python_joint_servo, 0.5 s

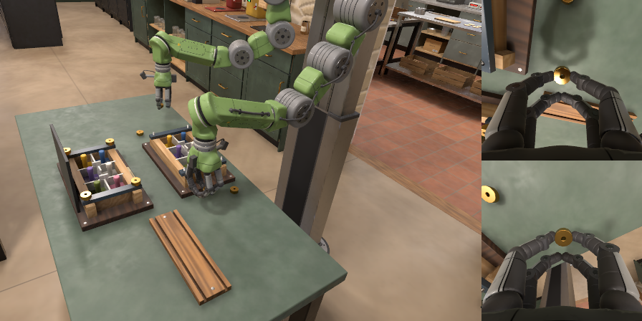R joints 28 -18 64 55 136 126 -132, 433 -391 75, 0 0 -100, -51 -86 -1, 19, tips 19 -15 147, 18 21 147, -18 7 143, -18 -7 143. L joints 0 27 3 76 130 134 55, 575 193 79, 1 0 -100, -26 97 0, 19, tips 19 18 146, 18 -17 146, -18 -6 142, -18 5 142. Torso joints 829. Base. Camera 966 851 697, -51 -66 -55, -82 57 9
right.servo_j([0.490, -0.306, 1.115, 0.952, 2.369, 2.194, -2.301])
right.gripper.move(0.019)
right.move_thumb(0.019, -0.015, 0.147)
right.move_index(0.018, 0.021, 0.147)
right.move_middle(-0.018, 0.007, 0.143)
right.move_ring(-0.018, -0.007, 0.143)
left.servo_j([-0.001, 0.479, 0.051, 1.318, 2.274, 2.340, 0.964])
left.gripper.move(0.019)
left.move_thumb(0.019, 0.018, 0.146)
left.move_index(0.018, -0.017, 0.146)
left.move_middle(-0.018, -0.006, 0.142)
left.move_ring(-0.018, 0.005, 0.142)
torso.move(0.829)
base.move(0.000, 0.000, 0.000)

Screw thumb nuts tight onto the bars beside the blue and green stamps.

right.servo_j([0.496, -0.315, 1.120, 0.958, 2.369, 2.195, -2.308])
right.gripper.move(0.005)
right.move_thumb(0.019, -0.007, 0.144)
right.move_index(0.015, 0.008, 0.143)
right.move_middle(-0.018, 0.005, 0.142)
right.move_ring(-0.018, -0.006, 0.143)
left.servo_j([-0.004, 0.469, 0.058, 1.331, 2.264, 2.354, 0.957])
left.gripper.move(0.004)
left.move_thumb(0.019, -0.001, 0.138)
left.move_index(0.018, 0.010, 0.133)
left.move_middle(-0.018, 0.008, 0.134)
left.move_ring(-0.018, -0.009, 0.135)
base.move(0.001, 0.001, 0.000)
